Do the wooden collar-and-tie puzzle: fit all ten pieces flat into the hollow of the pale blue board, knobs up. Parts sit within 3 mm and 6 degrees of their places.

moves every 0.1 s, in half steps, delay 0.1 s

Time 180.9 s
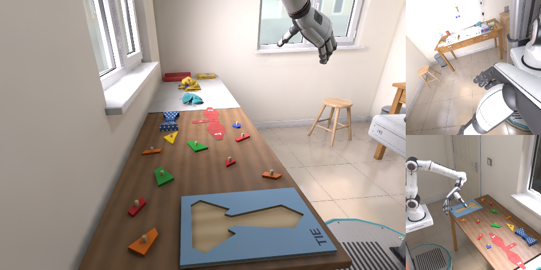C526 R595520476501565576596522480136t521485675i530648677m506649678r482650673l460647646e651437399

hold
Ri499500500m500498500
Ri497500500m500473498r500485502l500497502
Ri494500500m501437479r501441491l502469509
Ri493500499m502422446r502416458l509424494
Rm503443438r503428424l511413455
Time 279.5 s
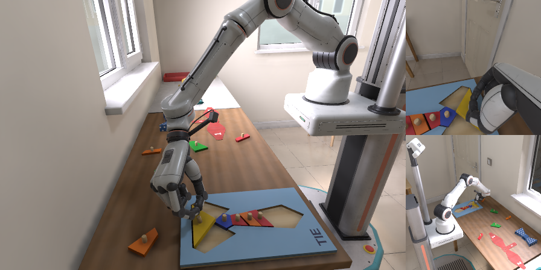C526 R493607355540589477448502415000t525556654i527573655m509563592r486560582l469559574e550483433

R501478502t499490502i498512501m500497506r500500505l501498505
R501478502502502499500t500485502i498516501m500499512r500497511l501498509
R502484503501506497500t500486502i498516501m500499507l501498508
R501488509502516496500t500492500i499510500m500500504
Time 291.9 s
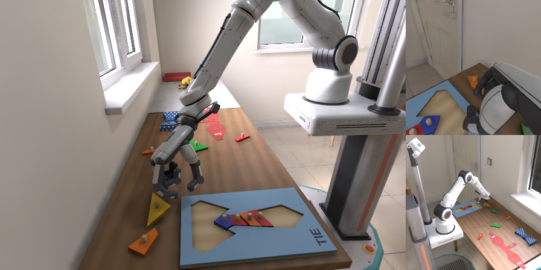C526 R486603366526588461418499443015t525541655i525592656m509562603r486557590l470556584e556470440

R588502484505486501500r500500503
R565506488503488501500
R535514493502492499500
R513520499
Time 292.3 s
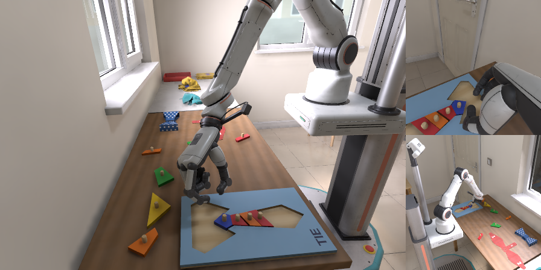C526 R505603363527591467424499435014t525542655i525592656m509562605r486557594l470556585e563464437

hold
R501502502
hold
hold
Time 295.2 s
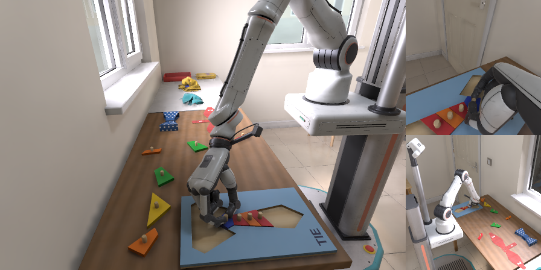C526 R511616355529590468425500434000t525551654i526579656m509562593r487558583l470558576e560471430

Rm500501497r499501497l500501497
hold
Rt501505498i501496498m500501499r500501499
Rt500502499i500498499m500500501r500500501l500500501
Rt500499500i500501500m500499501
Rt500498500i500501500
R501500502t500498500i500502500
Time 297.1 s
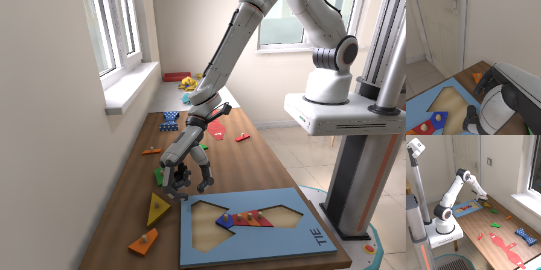C526 R487603367524590463415501448015t524541654i524592657m509562605r486558593l469557583e559467438

R407498547498520501500
R412498544498520501500l501499501
R429504536499516503500
R450514526501512502500
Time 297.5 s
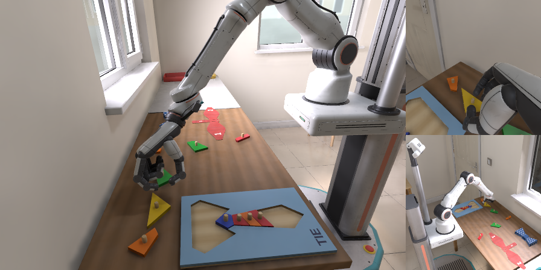C526 R467603376519589458408501461015t524541654i524592657m509562605r486557594l470556584e552473443

R473518513501508502500
R491518505
R500512500
hold
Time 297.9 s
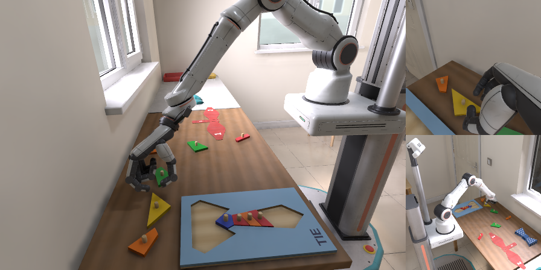C526 R461608379517589458406501465015t524541654i524592657m509562605r486557594l470555584e549478444

hold
hold
R502504492
R503512482
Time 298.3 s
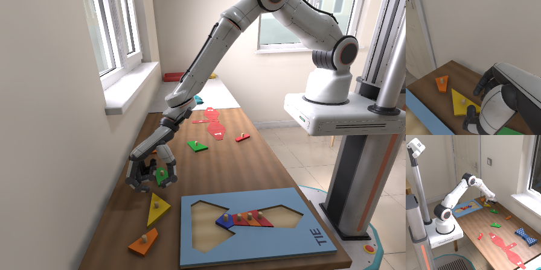C526 R461608378516589458406500465015t524541654i524592657m509562605r486557594l470555584e549478444

R503526473
R503534468t500503500i500497500
R504532475t500505500i501495500
R505520485i501495500
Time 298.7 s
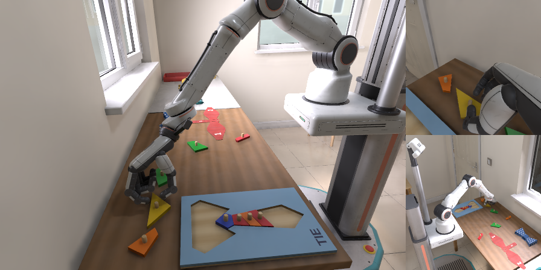C526 R461614372517589458407501464013t525542654i524591657m509562605r486557594l470555584e547483440

R502508496t500503500i501495500
R501500502t500502500i500495500
Rt500502500i500495500
Rt500503500i501495500
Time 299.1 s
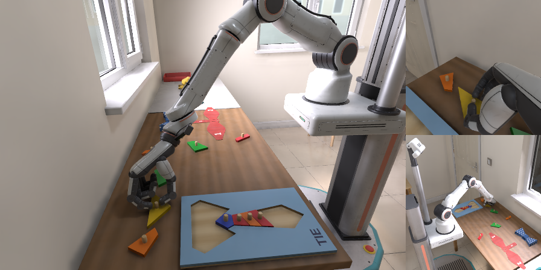C526 R462617371516589458406500465006t525547654i525585657m509562605r486557594l470555584e546485439

Rt500503500i501495500
Rt500504500i501495500
Rt500504500i500495500
Rt500501499i500498499
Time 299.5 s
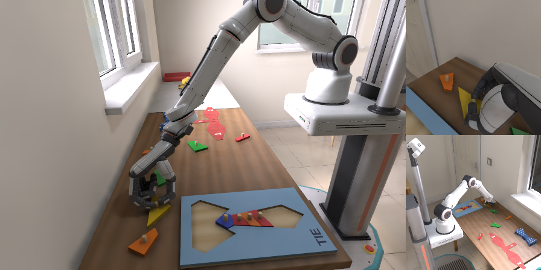C526 R462616371516589458406500465000t524550655i526579658m509562605r486557594l470555584e546485439

R503492501t500503498i500496497m500500497r500500497l500501498
R503484501t501505497i501494496m500499495r500500496l501500496
R501470502t501506497r500500496l501501496
R501462502t501507497i501493497m500500495r500500496l501501496
R501466502m500500495r500500496l501501496
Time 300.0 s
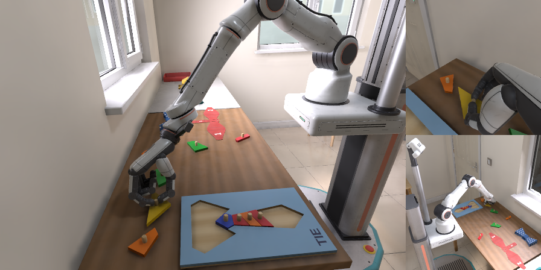C526 R462613371516589458406500465000t525550654i526578656m509561601r486557590l470556581e547483439

R503478501r500500496
R503490501m500500496r500501496l500501497
Rm500500496r499501496l500501497
hold
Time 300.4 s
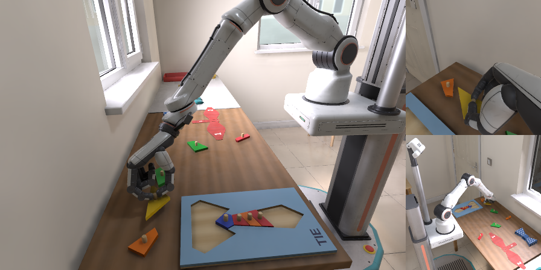C526 R462609370516589458406500465000t525550654i526578657m509562596r486557586l470557577e549480440

Rm500501496r499501496l500501497
R502494503
R504486502
R508478498m500501498r500502498l500501499
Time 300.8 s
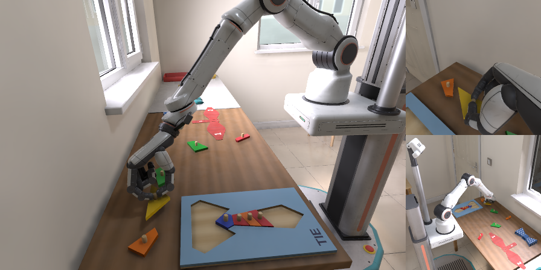C526 R462608371516589458406500465000t525550654i526578657m510563591r486558581l469559573e549480440

R529474486
R552474475500502500500
R575482462
R588492456
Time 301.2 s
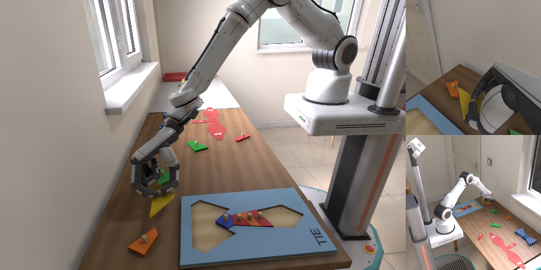C526 R467604367515589458406500466000t525550654i526578657m510564589r486560579l469560572e553474438

R593500453500500500500
R588504456499502503500
R571520466
R550532478
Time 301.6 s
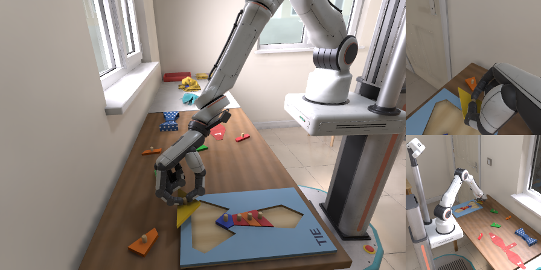C526 R486603357514589457406499467000t525550654i526578657m510564589r486560579l469560572e562467432

R525532488
R510524497
R501512502499500498500
hold
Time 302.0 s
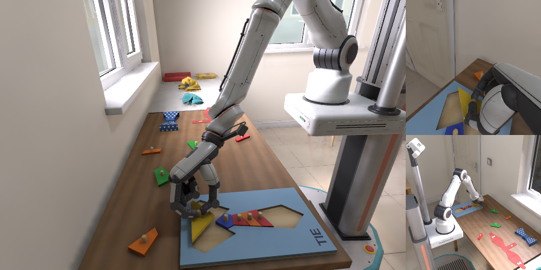C526 R493610354514590458406499467000t525550654i526578657m510564589r486560579l469560572e562470428

hold
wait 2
R503500501
R503504501
R502504499
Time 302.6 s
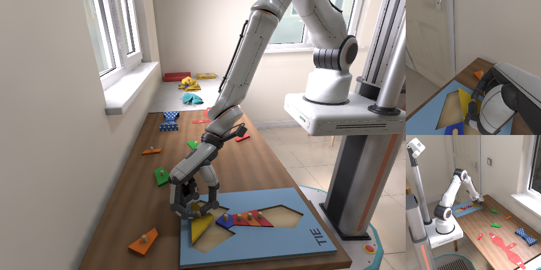C526 R493611354514589457406499467000t525550654i526578657m510564589r486560579l469560572e562470428

R500504500502500499500
R501506502
R501510502
R501510502
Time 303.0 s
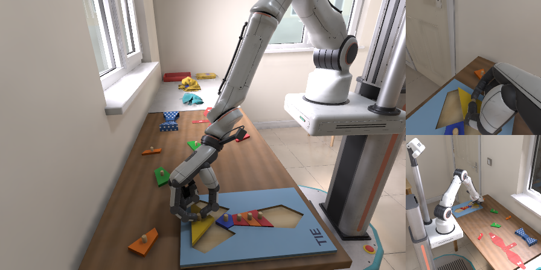C526 R493613354515590458406500467000t525550654i526578657m510564589r486560579l469560572e561471428

R501508502
R502506503
R502504503
R501502502
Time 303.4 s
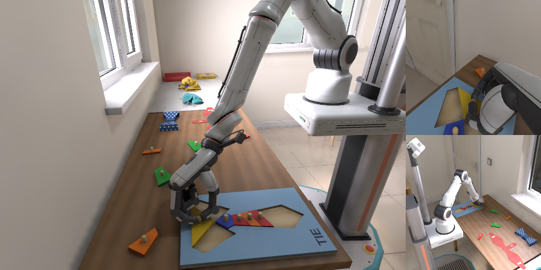C526 R493615354515590458406500467000t525550654i526578657m510564589r486560579l469560572e560473427

hold
hold
R501500502t500503499i501497498
Rt500501500i500499500
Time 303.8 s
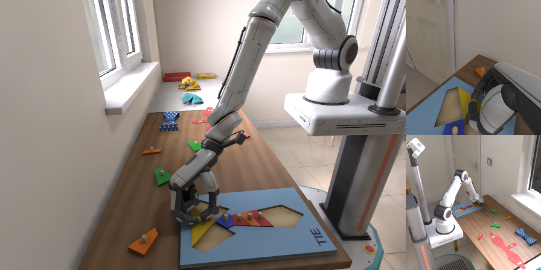C526 R493615354514590458406500467000t525550654i526578656m510564589r486560579l469560572e560473427

R501502502t500499500i500501500
Rt500499500i499502500
Rt500498500i500503500
R501494502t500497500i500503500
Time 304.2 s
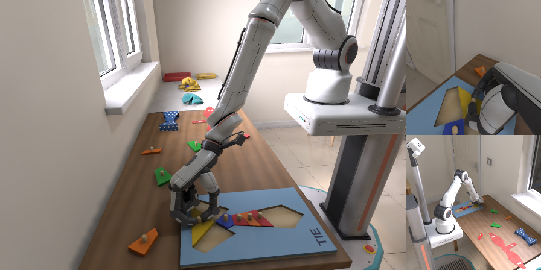C526 R493616354515590458406500467003t524548654i526580657m510564589r486560579l469560572e560474427

R501482502t500490502i499511500m500499506r500500504l501497503
R501468502t500492501i499511500m500499508r500498505l500498504
R496452500500506500500t500496500i499508500m499501510r500498510l501497508
R488442500500514500500t500501499m499500509r500498508l500499505
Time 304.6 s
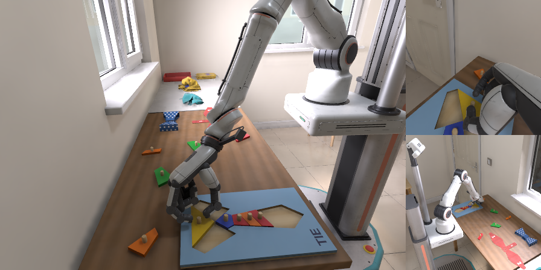C526 R493612354514590458405500468016t524540656i525591657m510562595r486559584l469557576e561471428

R482452497500520500500m499499508r500500505
R478472494500522500500r500500503l501500502
R478488494500522500500r500500503l501500502
R479492496501520502500m500500502l501500502
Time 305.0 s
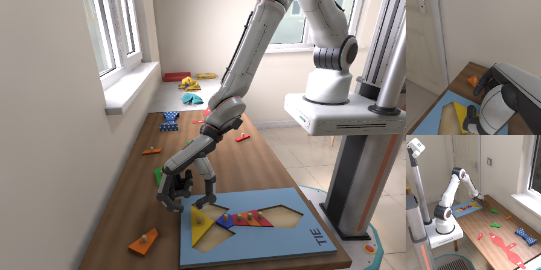C526 R488603353508589456402500483014t524541655i525592657m508562604r486558591l469556581e566466428

R480496498501518502500r500499502l500500503
R482498497501518502500
R482498497501518502500
R485496497500518500500l501499501
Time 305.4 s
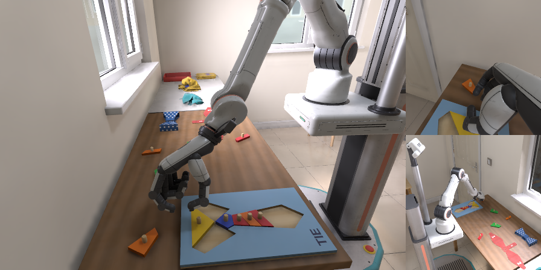C526 R483603351501590456400500497014t524541655i525592657m509561605r486557593l469556584e567467426

R485498497500518500500
R483500498501520502500
R480500498501520502500
R480498498500522500500
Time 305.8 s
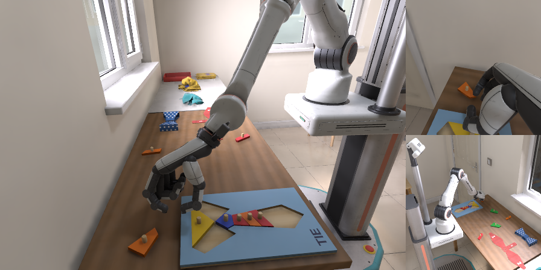C526 R478603350495590456401500511014t524541655i525592657m509561605r486557594l470555585e567469423

R475496496500524500500
R474498494502528499500
R469500495503532501500
R465500492501536502500
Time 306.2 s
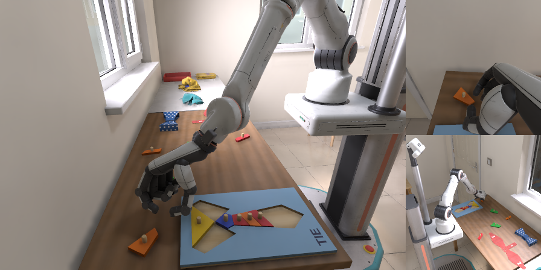C526 R472603349487590458405500530014t524541655i525592657m509561605r486557594l470555585e567472419

R467506491500534500500
R473514493500530500500
R485520497501518502500
R496522500501508502500
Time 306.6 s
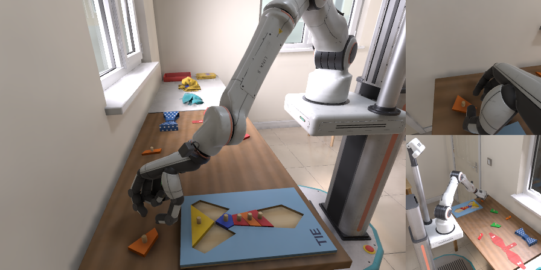C526 R464605347478590462414501551014t524541655i525592657m509561605r486557594l470555585e565480413

R499512503
R501502502
hold
hold
hold
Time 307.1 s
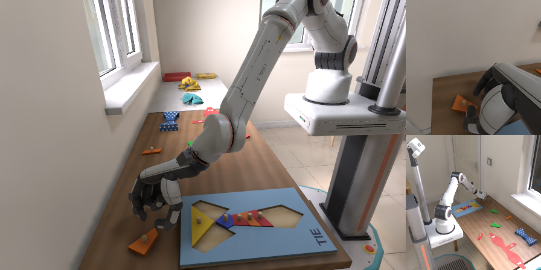C526 R464608347477590463415500552014t524541655i525592657m509561605r486557594l470555585e564483412

hold
hold
R502496503
hold
R501496502
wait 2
R495506496
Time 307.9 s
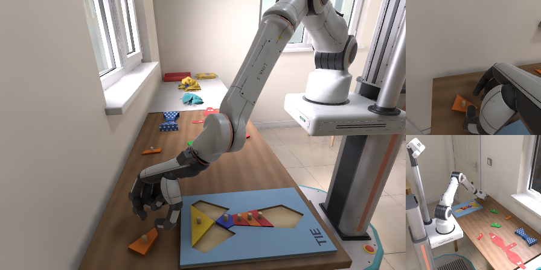C526 R464608347477590463415500552014t524541655i525592657m509561605r486557594l470555585e564483412

R490514490
R486526483
R484532479t500503500i500497500
R488530484t500505500i500495500
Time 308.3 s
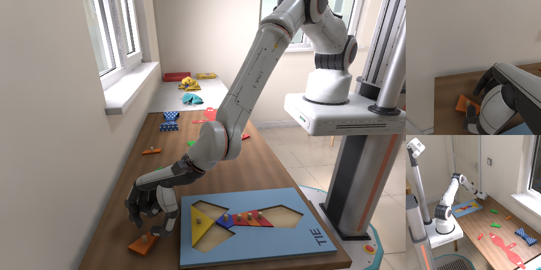C526 R461612344477590463415500552014t524541655i525592657m509561605r486557594l470555585e563488410

R492522491i500495500
R498508497t500503500i501495500
Rt500502500i501494500
Rt500502500
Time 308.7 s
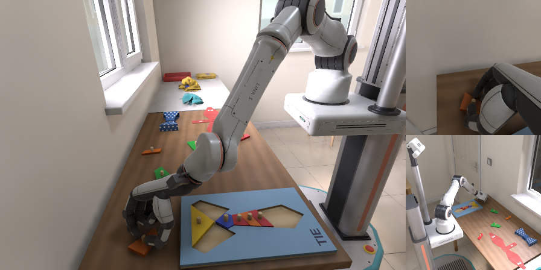C526 R459617342477590463415500552007t524546655i525587657m509561605r486557594l470555585e561494408

Rt500503500i500494500
Rt500503500i500494500
Rt500504500i500494500
Rt500504500i501494499
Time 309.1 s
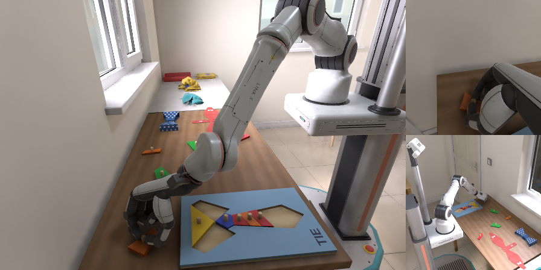C526 R459617342477590463415500552000t524549655i526580658m509561605r486557594l470555585e561494408

Rt500501499i500497498m500500499
R501492502t501503497i501495496m500500496r500501497l500501497
R501482502t501506496i501493495m500500495r500500496l501500496
R501468502i501494497m500500495r500500496l501501496
R503462501t500507498m500500495r500500496l501501496
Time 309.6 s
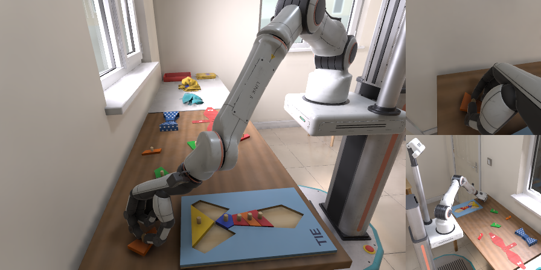C526 R459615342477590463415500552000t525550654i526578656m509562602r486557591l470556582e561493408

R503468501i501494497m500500496r500500496l501501496
R501478502m500500496r500501496
R502488503m500500496r500501496l500501497
Rm500500496r499501496l500501497
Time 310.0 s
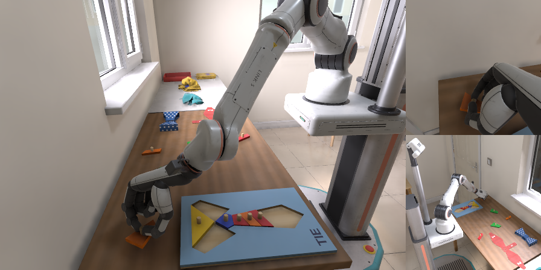C526 R459609342477590463415500552000t524550654i526578657m509562596r486557586l471557577e563489410

Rm500500496r499501496l500501497
Rm500501496r499501497l500501497
hold
R504486502500498500500m500502498r500502498l499501498
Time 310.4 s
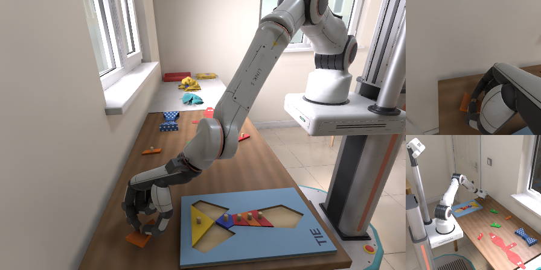C526 R459609342477590463415500552000t524550654i526578657m509562591r486558582l470558574e563488410

R511472503500496500500
R534466506500486500500
R560474512500476500500r499502499l501500500
R574484517500470500500
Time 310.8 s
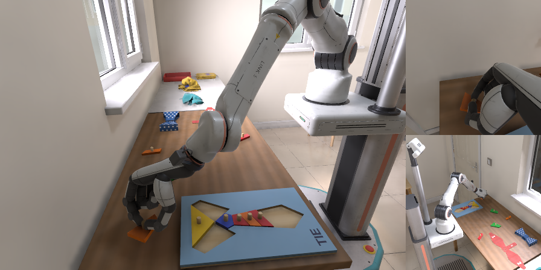C526 R463604343479590462412500548000t524550654i526578657m509564589r486560580l468559572e565483412

R583494519499468498500
R582500518499468498500
R578500515499470498500
R573500515499472498500
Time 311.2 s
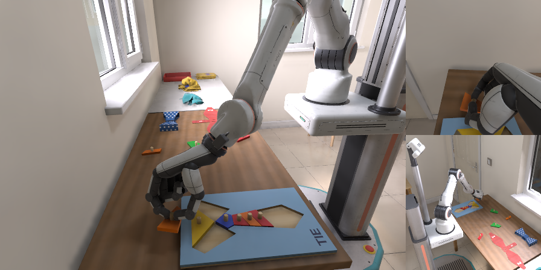C526 R480602346488590458404499527000t524550654i526578657m509564589r485561579l469559572e570470417

R568500514499472498500
R568500514499472498500
R566498515499472498500
R568498514499472498500
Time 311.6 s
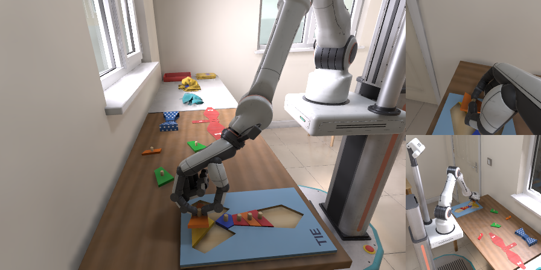C526 R496603349497590457400499506000t524550654i526578657m509564589r485561579l469559572e575463422

R572498514499470498500
R581498516499468498500
R588498516499464498500
R601498518499458498500
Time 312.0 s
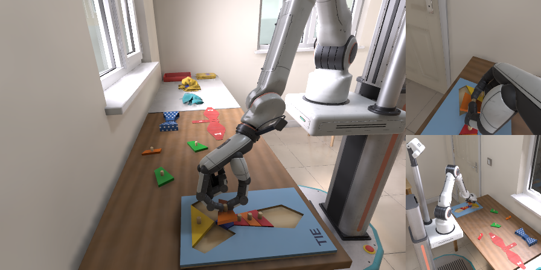C526 R512603352506590458401499484000t524550654i526578657m509564589r485561579l469559572e578458426

R612498518498454497500
R617498518498454497500
R617500518498452497500
R600510517498458497500
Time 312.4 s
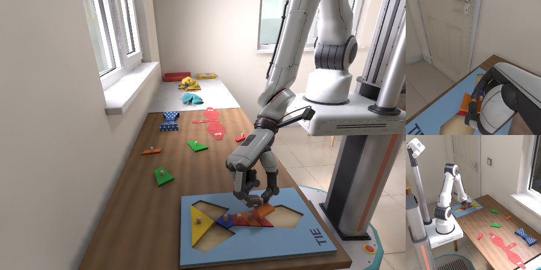C526 R536603356519591462411499454000t524550654i526578657m509564589r485561579l469559572e583453430

R574526513500468496500
R545534506498480497500
R520534502
R503520501499498498500
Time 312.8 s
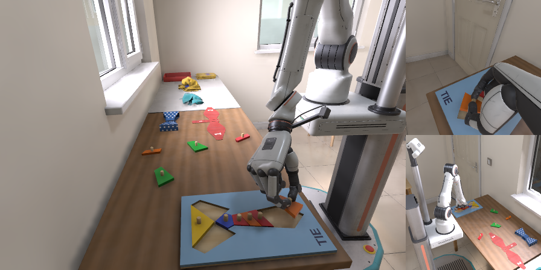C526 R554607359528590468425500434000t524550654i526578657m509564589r485561579l469559572e582454429

R498508501
hold
R501498502
hold
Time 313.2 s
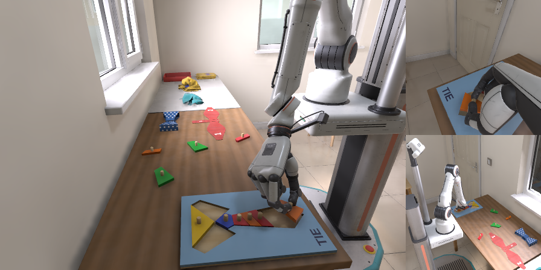C526 R554610360529590468425501434000t524550654i526578657m509564589r485561579l469559572e579456428

R501500502
R501504502
R502506503
R500506504
R500506504
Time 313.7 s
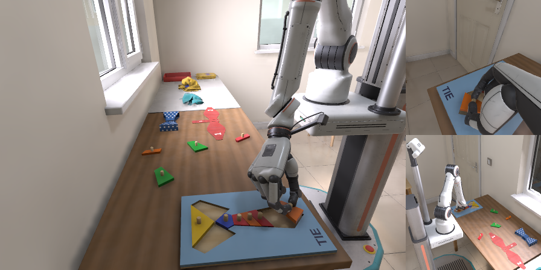C526 R554612360529590468425501433000t524550654i526578657m509564589r485561579l469559572e579457427

R501508502
R504510502
R505512504
R505508504
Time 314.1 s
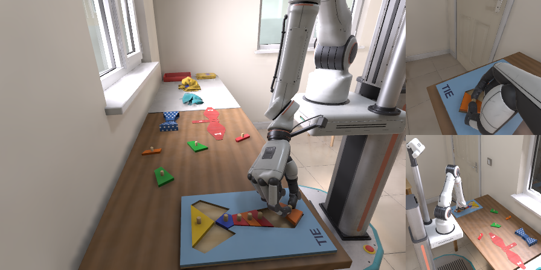C526 R554614360529590468425501434000t524550654i526578657m509564589r485561579l469559572e577458426

R506504503
R506502503
hold
hold
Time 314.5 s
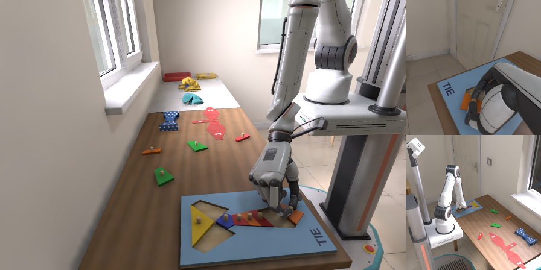C526 R555615361529590468425500434000t524550654i526578657m509564589r485561579l469559572e577459425

Rt502506497i501494497
hold
hold
R499500503
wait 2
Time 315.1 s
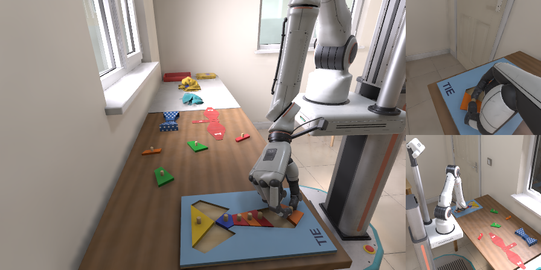C526 R555615361529590468425500434000t525550654i526578657m509564589r485561579l469559572e577460425

R501500502t500506498
Rt500503499i500497499
R501500502t500499500i500501500l500500501
Rl500500501
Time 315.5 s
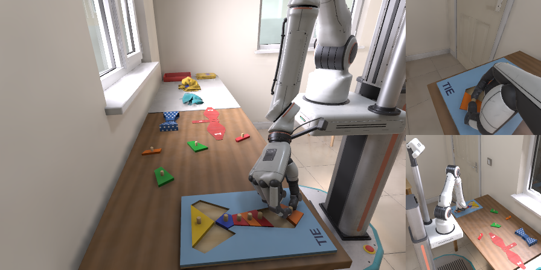C526 R555615361529590468425500433000t525550654i526578657m509564589r485561579l469559572e576460425

Rt500498500i500502500l501500500
R501498502t500498500i500502500l501500500
R501486502t500496500i499504500
R499470503t500491501i499511500m500498507r501497504l501497504
